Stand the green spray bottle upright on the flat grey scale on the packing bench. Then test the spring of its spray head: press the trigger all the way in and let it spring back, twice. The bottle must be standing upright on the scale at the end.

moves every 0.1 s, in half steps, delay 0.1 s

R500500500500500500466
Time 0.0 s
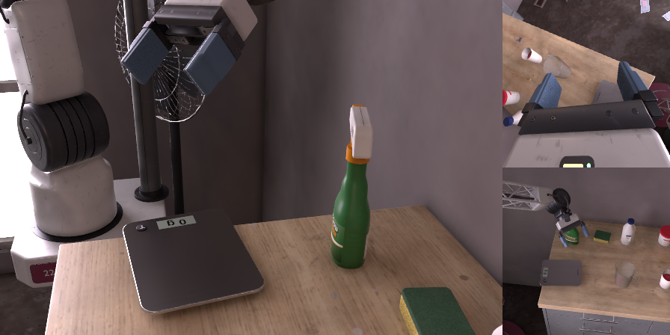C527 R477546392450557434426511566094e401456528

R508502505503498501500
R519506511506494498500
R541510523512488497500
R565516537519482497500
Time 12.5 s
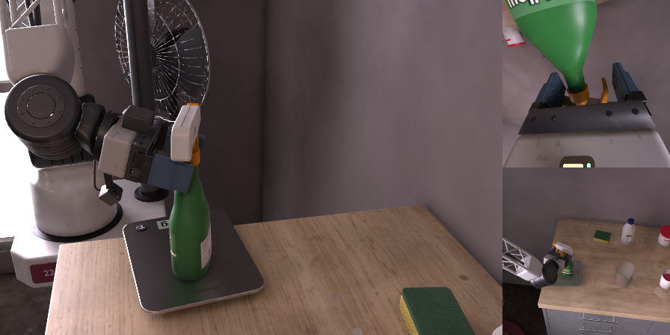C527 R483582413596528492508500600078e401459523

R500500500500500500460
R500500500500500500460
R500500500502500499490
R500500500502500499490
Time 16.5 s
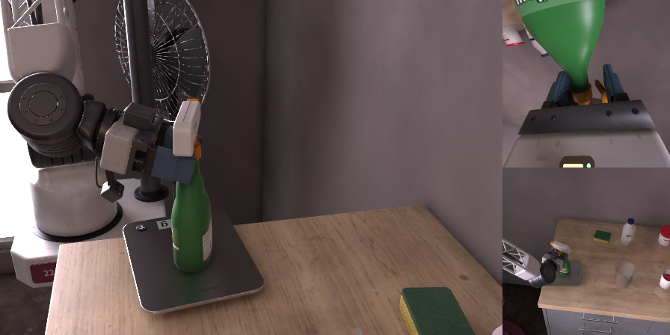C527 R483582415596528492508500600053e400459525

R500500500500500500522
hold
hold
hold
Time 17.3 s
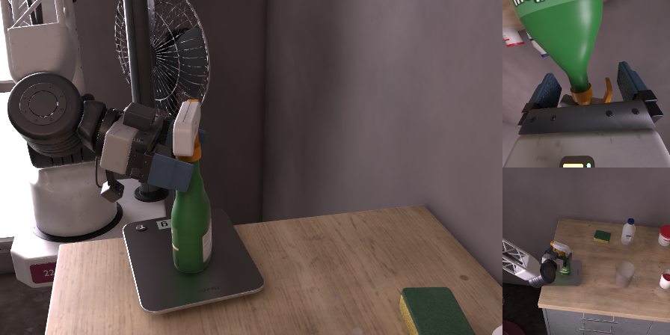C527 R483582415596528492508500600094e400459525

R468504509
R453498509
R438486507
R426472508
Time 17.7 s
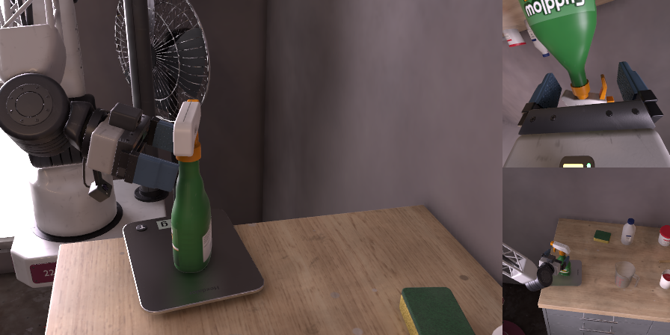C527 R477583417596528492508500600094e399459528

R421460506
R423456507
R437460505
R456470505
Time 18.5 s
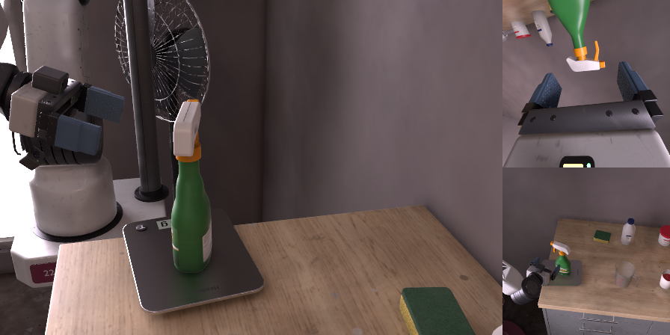C527 R455571419596528492508500600094e397458544

hold
hold
hold
hold
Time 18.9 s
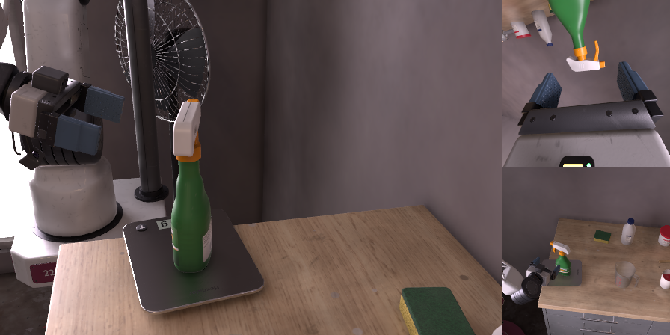C527 R455571419596528492508500600094e397458544

hold
hold
hold
hold
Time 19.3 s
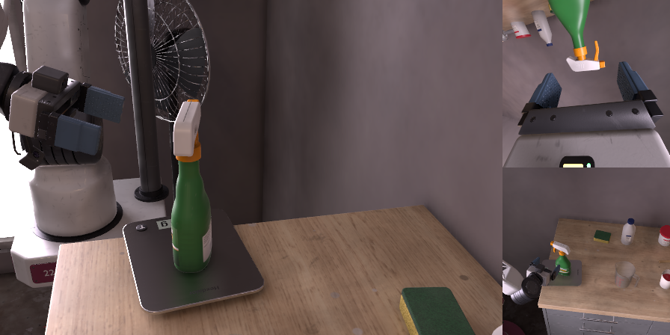C527 R455571419596528492508500600094e397458544

done
